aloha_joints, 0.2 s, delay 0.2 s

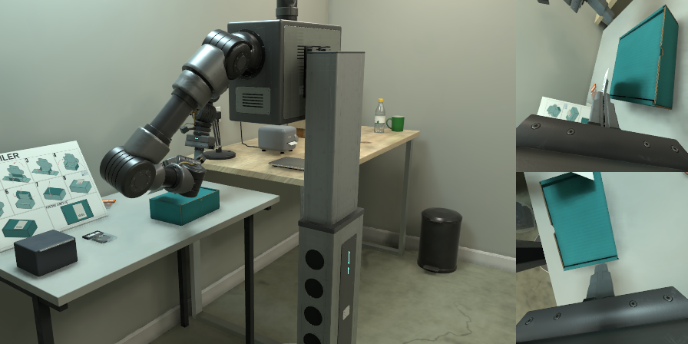R joints 89 17 -120 96 -45 0 74, 501 -80 152, -1 26 -97, 100 6 0, 0. L joints 21 46 -92 125 51 -32 -56, 417 146 165, 82 -44 -37, -42 -2 -91, 0. Torso joints 885. Base. Camera -691 1193 568, 56 -79 -25, -82 -58 0
[0.364, 0.800, -1.614, 2.189, 0.898, -0.558, -0.971, 0.00, 1.554, 0.295, -2.103, 1.668, -0.785, 0.004, 1.294, 0.00, 0.885, 0.000, 0.000, 0.000]

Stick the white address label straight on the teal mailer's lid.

[0.348, 0.496, -1.586, 2.078, 0.997, -0.679, -1.162, 0.00, 1.555, 0.294, -2.102, 1.669, -0.785, 0.004, 1.295, 0.00, 0.884, 0.000, 0.000, 0.000]
